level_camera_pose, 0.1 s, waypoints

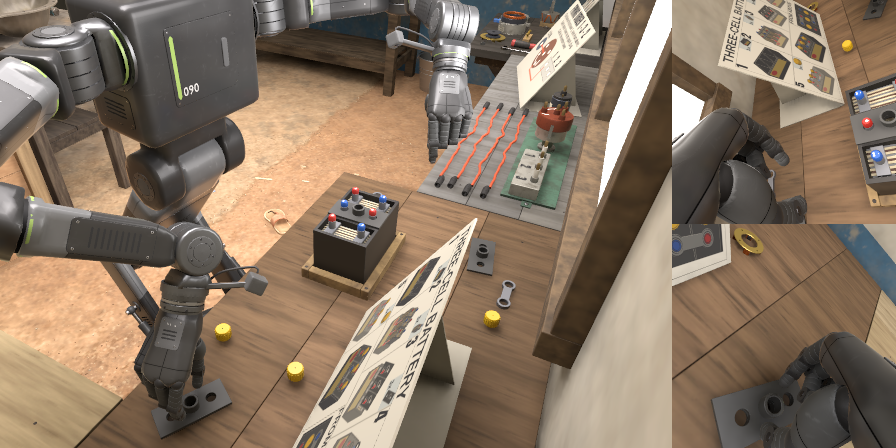R -205 637 416, -1 100 0, -22 0 -97, 23, tips 15 20 124, 15 73 125, 6 44 75, -10 41 66, -22 39 59. L 185 434 801, 0 100 0, 11 0 99, 20, tips 15 -22 124, 15 -71 126, 7 -43 74, -10 -40 66, -22 -39 59. Base. Camera 671, 1 61 80, 100 -2 0
R449659354499600500478500403023t500500500i500500500m500500500r500500500l500500500 L546608450500600500511500599020t500500500i500500500m500500500r500500500l500500500 B500500500

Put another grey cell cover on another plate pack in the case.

R449661354500600500478500402023i499500500 L546608450500600500512500599020t500499500l500500499
